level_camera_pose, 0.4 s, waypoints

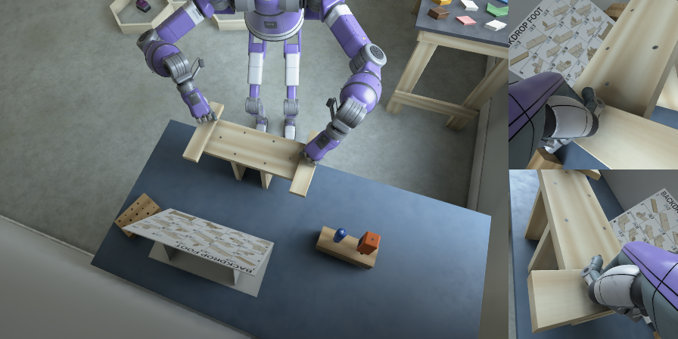R -254 1008 664, -1 100 0, 48 0 -88, 0, tips 40 82 86, 20 44 64, 6 39 63, -10 38 59. L 121 1013 493, 0 100 0, 83 0 56, 0, tips 39 -81 85, 21 -43 64, 5 -40 64, -10 -38 59. Base. Camera 1194, -7 91 41, 100 8 0
R436752416499600500548500412000t500500500i500500500m500500500r500500500 L530753373500600500583500556000t500500500i500500500m500500500r500500500 B500500500

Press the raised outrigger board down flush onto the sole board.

R439755423500600499549500413000t499501499i500499500m500501501 L530755373500600500584500555000t499498499i500501500m500500501
